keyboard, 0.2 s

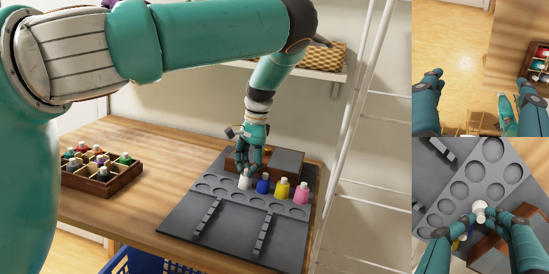R 150 428 829, -1 100 3, -42 -4 91, 13, tips 0 -15 146, 12 16 147, -12 14 146. L -581 289 956, 0 100 0, 96 0 -27, 126, tips 0 75 145, 12 -74 147, -12 -74 147. Base. Camera 498, 3 38 92, 100 -8 0

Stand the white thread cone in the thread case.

R> x2 thumb 0 -1 -1 index 0 2 0 middle 0 2 0
